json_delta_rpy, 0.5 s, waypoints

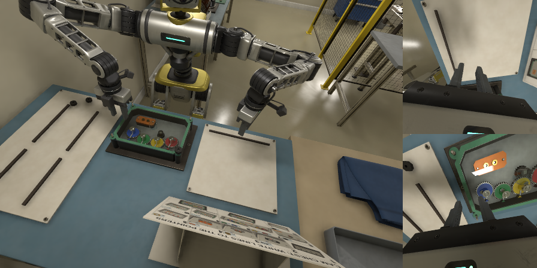R 386 -146 113, 1 1 -100, 13 99 1, 39. L 374 323 155, 0 0 -100, 90 -43 0, 28. Base. Camera 873 196 692, -63 -3 -77, -17 98 11

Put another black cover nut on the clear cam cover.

{"right": {"position": {"x": -47.5, "y": -142.6, "z": -0.4}, "rotation": {"roll": -0.2, "pitch": 0.3, "yaw": 52.9}, "grip": 0.34}, "left": {"position": {"x": -0.1, "y": 0.0, "z": 0.1}, "rotation": {"roll": 0.1, "pitch": 0.0, "yaw": 0.0}}, "base": {"forward": 0.0, "left": -0.1, "turn_left": 0.0}}
